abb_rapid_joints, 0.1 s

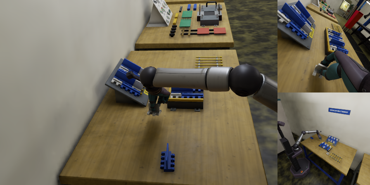R joints -12 57 -44 52 -2 74 100, 683 -184 67, 17 -5 -98, -33 -94 -1, 1, tips 15 38 124, 25 54 126, 7 55 125, -9 41 57, -21 41 51. Torso joints 531. Base. Camera 471 1023 766, 20 -87 -45, -98 -18 -8
MoveAbsJ [-12.5,56.7,-43.9,52.1,-2.1,74.5,99.9], vmax, fine, tool0;
g_MoveTo 1.1;
Set_thumb [15.0,38.4,124.3];
Set_index [24.6,53.6,125.6];
Set_middle [6.9,55.4,125.3];
Set_ring [-9.4,40.7,56.8];
Set_little [-21.3,40.7,51.3];
Set_torso [530.8];
Set_base [0.0,0.0,0.0];

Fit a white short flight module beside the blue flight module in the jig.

MoveAbsJ [-18.3,46.3,-45.9,66.7,-4.9,69.0,97.1], vmax, fine, tool0;
g_MoveTo 0.0;
Set_thumb [17.0,52.2,119.2];
Set_index [22.4,45.7,122.6];
Set_middle [5.3,48.5,121.4];
Set_ring [-10.4,41.5,56.0];
Set_little [-21.0,40.7,51.2];
Set_base [0.0,-0.1,0.0];
